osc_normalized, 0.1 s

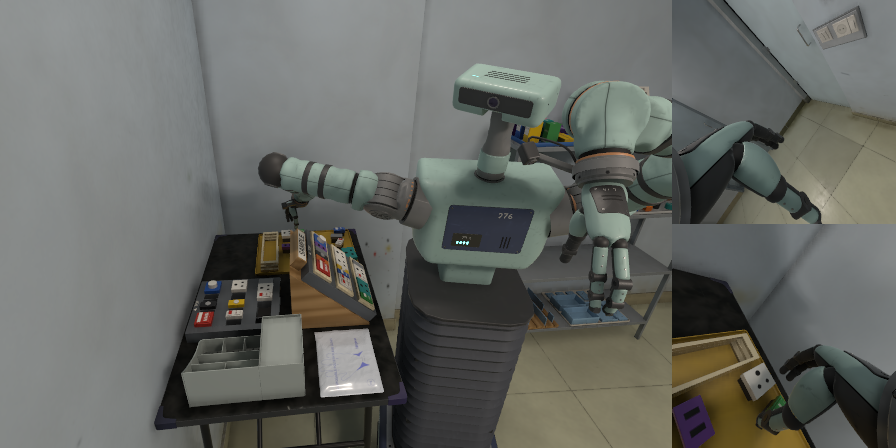R -322 -575 89, 1 0 -100, -83 -56 -1, 55, tips 13 6 105, 18 73 105, 3 73 105. L 533 -7 502, 0 0 -100, -100 0 0, 81, tips 13 10 103, 18 -89 104, 3 -90 105. Base. Camera 956 -258 783, -88 -10 -47, -12 99 1

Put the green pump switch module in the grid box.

[-0.059, 0.041, -0.074, -0.002, -0.005, -0.094, -0.36, 0.000, 0.000, 0.000, 0.000, 0.000, 0.000, 0.000, 0.000, 0.000, 0.000, 0.000, 0.000, 0.000, 0.000, 0.000, -1.00, 0.000, 0.000, 0.000, 0.000, 0.000, 0.000, 0.000, 0.000, 0.000, 0.000, 0.000, 0.000]
